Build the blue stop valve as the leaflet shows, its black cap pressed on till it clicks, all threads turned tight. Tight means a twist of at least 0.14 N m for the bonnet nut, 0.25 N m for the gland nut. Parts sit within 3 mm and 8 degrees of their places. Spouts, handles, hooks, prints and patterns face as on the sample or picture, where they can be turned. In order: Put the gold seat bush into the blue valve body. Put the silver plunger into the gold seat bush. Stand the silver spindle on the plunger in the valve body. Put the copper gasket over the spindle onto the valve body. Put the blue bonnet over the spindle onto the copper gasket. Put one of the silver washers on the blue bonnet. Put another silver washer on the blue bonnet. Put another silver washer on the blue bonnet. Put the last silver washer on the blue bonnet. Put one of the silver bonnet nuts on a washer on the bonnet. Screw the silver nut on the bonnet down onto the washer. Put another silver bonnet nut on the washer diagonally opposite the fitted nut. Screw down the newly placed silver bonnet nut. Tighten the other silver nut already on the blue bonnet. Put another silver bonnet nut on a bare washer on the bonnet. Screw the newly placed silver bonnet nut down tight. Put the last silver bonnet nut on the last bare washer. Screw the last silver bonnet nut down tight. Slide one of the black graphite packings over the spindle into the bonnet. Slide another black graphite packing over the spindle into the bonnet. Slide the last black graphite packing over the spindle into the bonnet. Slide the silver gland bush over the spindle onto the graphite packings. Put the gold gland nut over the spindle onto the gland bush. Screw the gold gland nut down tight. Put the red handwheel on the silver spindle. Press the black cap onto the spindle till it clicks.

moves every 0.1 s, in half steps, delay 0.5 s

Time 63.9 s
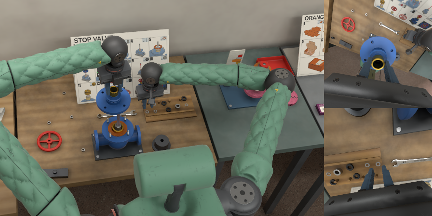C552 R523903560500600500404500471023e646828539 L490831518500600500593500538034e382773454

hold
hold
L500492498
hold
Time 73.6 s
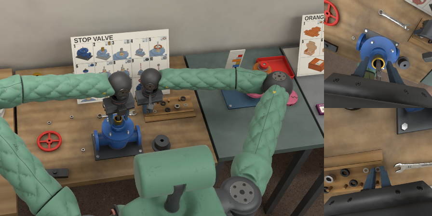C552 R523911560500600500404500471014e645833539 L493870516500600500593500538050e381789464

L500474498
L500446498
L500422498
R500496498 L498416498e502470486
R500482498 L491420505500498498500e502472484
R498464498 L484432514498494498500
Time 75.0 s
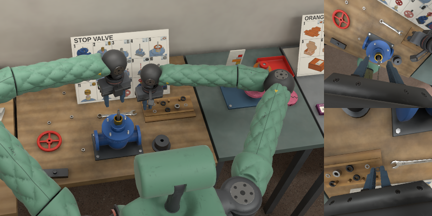C552 R521898558500600500404500471014e645827539 L484850525503600497589499546025e377784457

R422448427500490500500 L413548588495480495500e501548524
R420452428500492500500 L413548590494480497500e506548529
R425460431500494500500 L416546587494480497500e513546535
R433468436498494500500 L420550585494480497500e517548538
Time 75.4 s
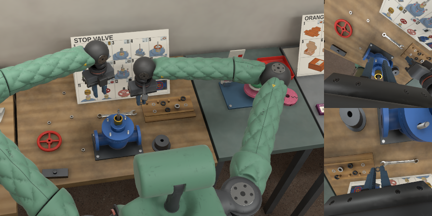C552 R511884550500600500406500466014e635819542 L469858540506600494584498554025e374792457

R444476445498492500500 L426558580496480497500e522550544
R456486457500492500500 L435564571496482497500
R468502470500494502500 L449574555496486499500
R481514478500496502500 L461582543496490501500
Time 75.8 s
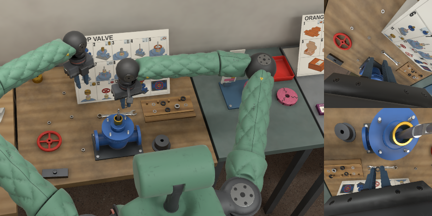C552 R495874535500600501408500461014e618813546 L450868559511599490575498566025e373801460

R492520487 L476582529
R499520494e490514503 L486580518e520550530
R502512500 L495564507502500500500e515540522
L500546502
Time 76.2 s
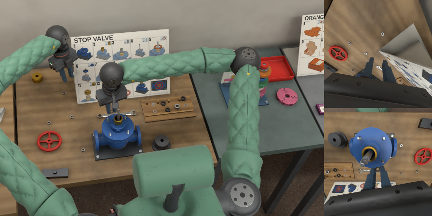C552 R483871525500600500410500456014e607811547 L433883576516598487565500576025e376810467

L502520498
L504504498
hold
hold
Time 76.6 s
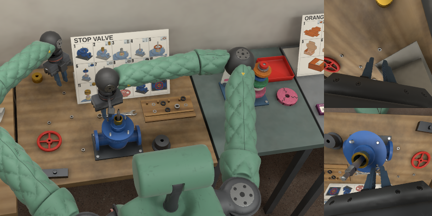C552 R481875523500600500411500455014e605812547 L429898580516598486563501578025e378818470

hold
hold
R504498498 L504496499
hold
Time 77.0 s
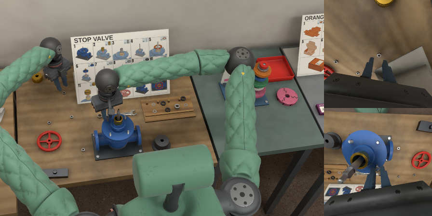C552 R482875523500600500411500455014e605812547 L429903580517598487563500578025e378820471

L504496499
R504496499
hold
hold
hold
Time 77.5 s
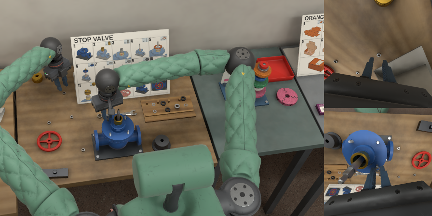C552 R482875523500600500411500455014e605812547 L429903581517598487563500578025e378820471

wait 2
R502500498
R502502500
R502506500
R504508499
R504508499
R502506500
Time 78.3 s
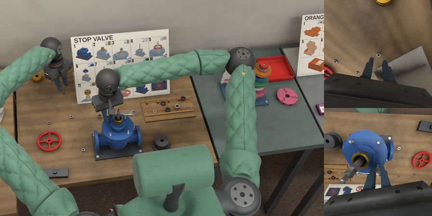C552 R482875523500600500411500455014e605812547 L429903581517598487563500578025e378820471

R502508498
R502508498
R502508498
R502506500
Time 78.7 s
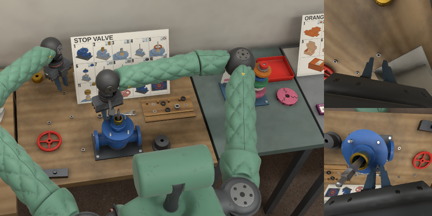C552 R482877524500600500411500455014e605813548 L429903581517598487563500578025e378820471

R502506498
R502506498
R502504498
hold
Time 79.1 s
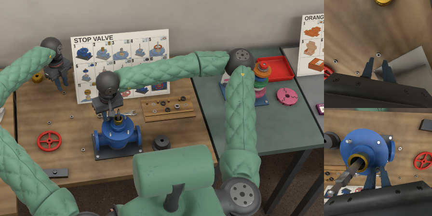C552 R482879524500600500411500455014e605815548 L429903581517598487563500578025e378820471

hold
R504498499500500500510
R504498499500500500509
hold
